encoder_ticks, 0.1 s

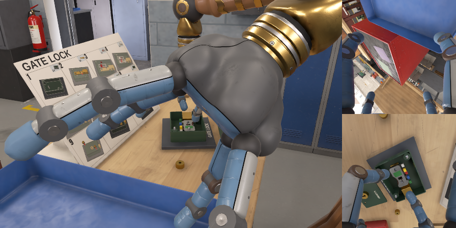R joints 99 -47 -73 92 -46 -79 41, 552 -59 932, -1 -1 -100, 44 -90 0, 60, tips 0 -43 178, 146 0 158, 0 37 178, -146 0 158. L joints 14 -14 10 121 0 -57 15, 586 483 1089, 69 32 -64, -49 -45 -75, 195, tips 0 110 179, 110 0 179, 0 -110 179, -110 0 179. Torso joints 659. Base. Camera 517 700 1274, 10 -90 -42, -99 -10 -2
3175,1513,1219,3098,1529,1147,2514,60,0,-43,178,146,0,158,0,37,178,-146,0,158,2202,1890,2161,3421,2050,1400,2214,195,0,110,179,110,0,179,0,-110,179,-110,0,179,659,0,0,2048

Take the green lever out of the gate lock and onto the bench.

3182,1509,1224,3089,1525,1159,2551,60,0,-41,179,146,0,157,0,40,178,-146,0,157,2202,1890,2161,3421,2050,1400,2214,195,0,110,179,110,0,179,0,-110,179,-110,0,179,659,0,0,2048
